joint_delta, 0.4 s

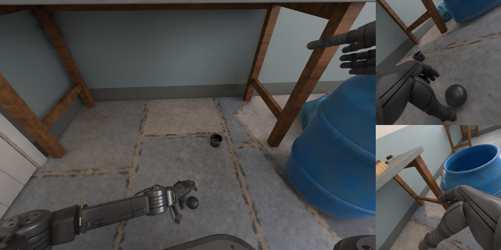R joints 42 138 2 141 94 -69 160, 359 -341 648, 87 15 -46, 6 -97 -22, 81, tips 13 -10 103, 18 89 104, 3 90 105, -11 90 102, -24 88 86. L joints 50 22 -98 96 18 -33 53, 397 -90 77, -2 -21 -98, -62 77 -15, 74, tips 13 4 105, 18 -83 105, 4 -83 105, -10 -83 102, -23 -81 89. Torso joints 65. Base. Head -14 43. Camera 133 -21 741, 71 -18 -68, -24 -97 0

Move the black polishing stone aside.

L464449504426472520501498t500499500i500501500m500501500r500502500l500499499
